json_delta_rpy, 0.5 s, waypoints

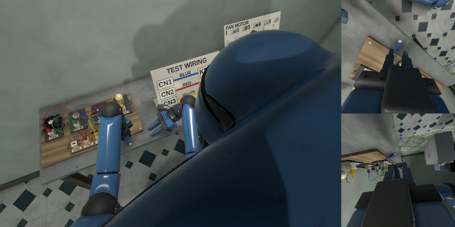R 375 -260 82, 35 74 -57, -91 42 0, 25. L 460 -162 64, 0 0 -100, -4 100 0, 25. Base. Head -49 58. Camera 76 -53 798, 35 -40 -84, -75 -66 0

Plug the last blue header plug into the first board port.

{"right": {"position": {"x": 0.0, "y": 0.1, "z": 0.0}}, "left": {"position": {"x": -1.5, "y": 0.9, "z": -47.7}, "rotation": {"roll": 0.4, "pitch": -9.2, "yaw": -4.8}}, "base": {"forward": -0.1, "left": -0.1, "turn_left": 0.0}}
